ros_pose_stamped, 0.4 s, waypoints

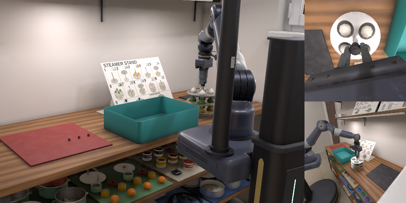R 605 -270 179, 0 0 -100, -48 88 0, 28. Base. Camera -854 835 543, 85 -47 -26, -48 -88 3
pose: {position: {x: 0.6046, y: -0.2701, z: 0.1794}, orientation: {x: -0.245, y: 0.969, z: -0.002, w: 0.001}}
gripper: {position: 0.0281}
base: {forward: 0.0000, left: 0.0000, turn_left: 0.000}

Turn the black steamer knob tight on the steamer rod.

pose: {position: {x: 0.6045, y: -0.2701, z: 0.1776}, orientation: {x: -0.242, y: 0.970, z: 0.002, w: 0.003}}
gripper: {position: 0.0501}
base: {forward: 0.0000, left: 0.0001, turn_left: 0.000}
